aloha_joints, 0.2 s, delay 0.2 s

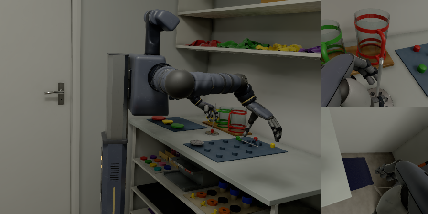R joints 69 101 -68 133 -120 73 -112, 400 -440 240, -1 0 -100, 87 -50 0, 96, tips 15 -12 123, 21 106 124, 4 106 125, -13 107 122, -28 104 102. L joints 13 58 -7 78 90 -48 9, 569 455 100, 16 -59 -79, -97 -25 0, 27, tips 16 -26 124, 24 -67 125, 6 -68 125, -10 -40 65, -21 -39 59. Torso joints 720. Base. Camera -263 -1557 565, 23 96 -19, 97 -22 5
[0.219, 1.014, -0.122, 1.365, 1.575, -0.843, 0.156, 0.28, 0.016, -0.026, 0.124, 0.024, -0.067, 0.125, 0.006, -0.068, 0.125, -0.010, -0.040, 0.065, -0.021, -0.039, 0.059, 1.198, 1.763, -1.181, 2.324, -2.096, 1.269, -1.946, 1.00, 0.015, -0.012, 0.123, 0.021, 0.106, 0.124, 0.004, 0.106, 0.125, -0.013, 0.107, 0.122, -0.028, 0.104, 0.102, 0.720, 0.000, 0.000, 0.000]

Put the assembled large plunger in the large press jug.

[-0.106, 0.977, 0.176, 1.729, 1.063, -0.630, 1.070, 0.28, 0.015, -0.026, 0.124, 0.024, -0.067, 0.125, 0.006, -0.068, 0.125, -0.010, -0.040, 0.065, -0.021, -0.039, 0.060, 1.197, 1.762, -1.181, 2.324, -2.098, 1.269, -1.945, 1.00, 0.015, -0.012, 0.123, 0.021, 0.106, 0.124, 0.004, 0.106, 0.125, -0.013, 0.107, 0.122, -0.028, 0.104, 0.102, 0.721, 0.000, 0.000, 0.000]
